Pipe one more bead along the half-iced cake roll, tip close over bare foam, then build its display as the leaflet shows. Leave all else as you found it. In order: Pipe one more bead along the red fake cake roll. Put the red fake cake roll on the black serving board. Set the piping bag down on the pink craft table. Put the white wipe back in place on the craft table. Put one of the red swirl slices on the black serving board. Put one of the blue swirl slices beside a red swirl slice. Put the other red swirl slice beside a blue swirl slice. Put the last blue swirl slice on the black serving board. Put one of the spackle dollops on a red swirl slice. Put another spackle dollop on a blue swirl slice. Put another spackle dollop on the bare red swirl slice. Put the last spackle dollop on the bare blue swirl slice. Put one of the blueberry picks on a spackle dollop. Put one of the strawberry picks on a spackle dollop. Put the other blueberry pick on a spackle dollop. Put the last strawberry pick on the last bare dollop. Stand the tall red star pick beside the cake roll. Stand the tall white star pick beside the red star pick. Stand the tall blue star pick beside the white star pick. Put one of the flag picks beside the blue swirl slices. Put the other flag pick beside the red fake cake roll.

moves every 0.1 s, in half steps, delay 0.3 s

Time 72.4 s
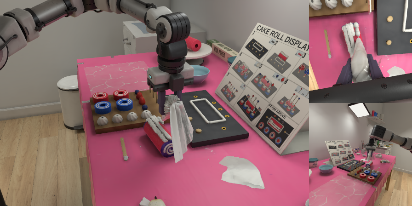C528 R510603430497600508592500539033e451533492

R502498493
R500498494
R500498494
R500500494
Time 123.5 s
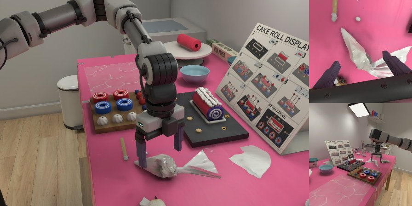C528 R503618402500600500580500560100e464538480

R584474514500466500497
R604500518500456500500e526508467
R611514519500454500497e534516458
R614516520502454499500e533520456
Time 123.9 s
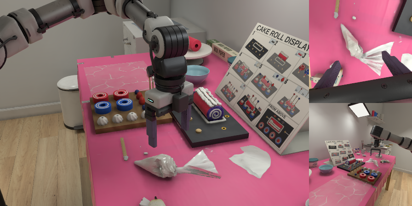C528 R511604403500600500574500567094e463532480

R614516520502454499497e537526448
R616516520501452497500e538528441
R614518520499452498497e537532438
R611518519499454498500e539534426
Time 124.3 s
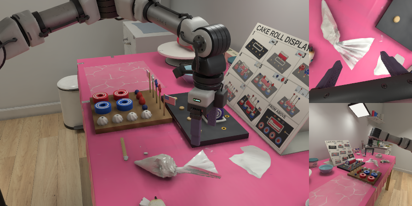C528 R533607407499600500549500587088e469535472

R598526518501458497497
R581538513501462497500
R555558510501476497497
R532574506
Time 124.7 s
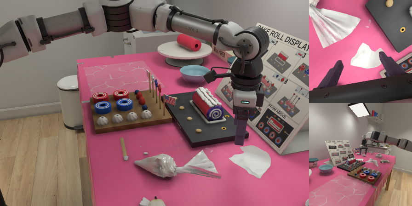C528 R556610411499600499518501598082e477541459

R514578503502498499497
R505570502e503534486
R502548499499500498497
R502528499
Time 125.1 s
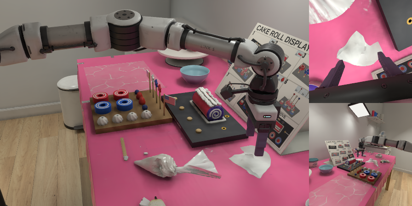C528 R565622413500600500504500600076e482551447

R500520500500500500497
R500516500
R500510500502500499497
hold
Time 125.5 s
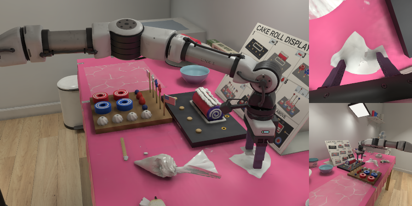C528 R566631413500600499504501600070e483557446

R501508502500500500497
hold
R498506501500500500497
hold
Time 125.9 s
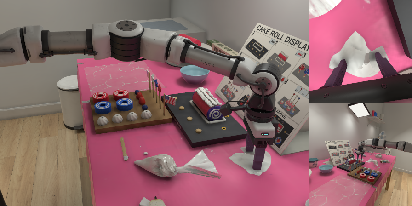C528 R566632413500600500504500600067e483558445

R498506501501500502497
hold
R500506500500500500497
hold
